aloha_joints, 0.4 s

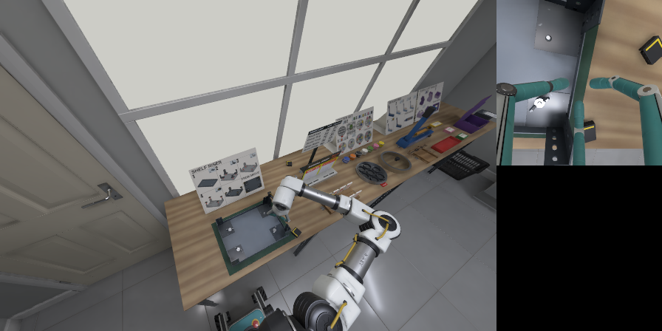R joints 115 80 -102 120 -99 93 -33, 454 -381 76, 15 -19 -97, -32 -94 13, 33, tips 0 -23 200, 20 12 200, -20 11 200. Torso joints 248. Base. Camera 163 -44 966, 59 -29 -75, -44 -90 0
[2.015, 1.393, -1.785, 2.091, -1.722, 1.630, -0.574, 0.19, 0.000, -0.023, 0.200, 0.020, 0.012, 0.200, -0.020, 0.011, 0.200, 0.248, 0.000, 0.000, 0.000]

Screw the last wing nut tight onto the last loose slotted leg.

[1.970, 1.520, -1.755, 2.038, -2.032, 1.431, -0.505, 0.19, 0.000, -0.023, 0.199, 0.019, 0.012, 0.200, -0.020, 0.011, 0.200, 0.248, 0.000, 0.000, 0.000]
